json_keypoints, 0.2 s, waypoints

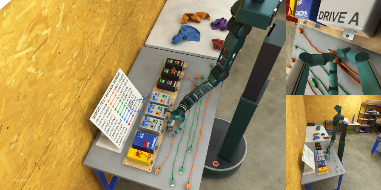R 232 443 38, 4 74 -67, -3 -67 -74, 8, tips 0 -4 145, 13 8 151, -15 9 151. Base. Camera -170 1250 1556, 37 -50 -78, -84 -55 -5
{"arm": {"points": [226.6, 354.2, 118.6, 232.4, 452.1, 48.1, 231.5, 433.3, 27.4], "thumb": [0.0, -4.4, 144.9], "index": [13.1, 7.6, 150.8], "middle": [-15.0, 8.7, 151.1]}, "base": [0.0, 0.0, 0.000]}

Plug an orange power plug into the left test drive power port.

{"arm": {"points": [227.6, 347.7, 139.3, 233.8, 450.1, 73.7, 232.6, 423.0, 43.8], "thumb": [0.0, 9.3, 135.1], "index": [-20.5, -12.2, 122.1], "middle": [19.6, -11.1, 123.0]}, "base": [0.1, 0.0, 0.000]}
